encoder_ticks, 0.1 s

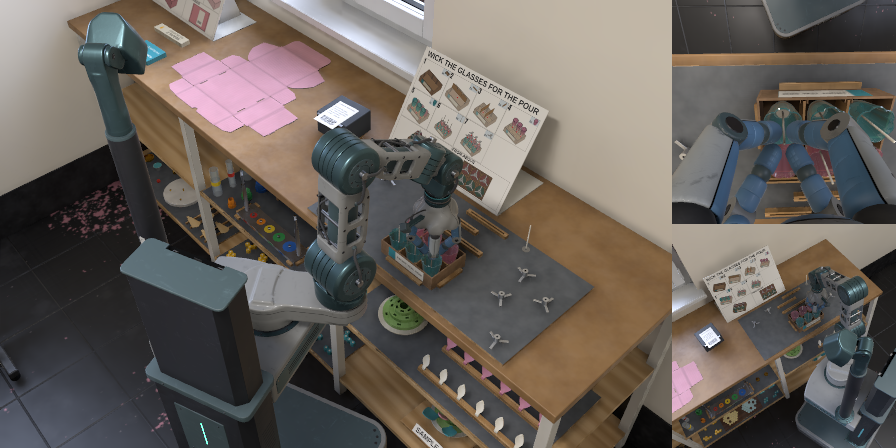R joints 72 -47 -3 130 -2 52 -45, 366 -263 110, 2 2 -100, 92 38 2, 13, tips 0 -16 157, 16 0 157, 0 16 158, -16 0 158. Torso joints 541. Base. Camera -783 -666 1385, 62 35 -70, 46 -89 -4
2865,1511,2019,3526,2020,2644,1535,13,0,-16,157,16,0,157,0,16,158,-16,0,158,541,0,0,2048

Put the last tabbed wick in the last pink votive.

2861,1520,2004,3493,2017,2694,1533,13,0,-16,157,17,0,157,0,16,158,-16,0,157,541,0,0,2048
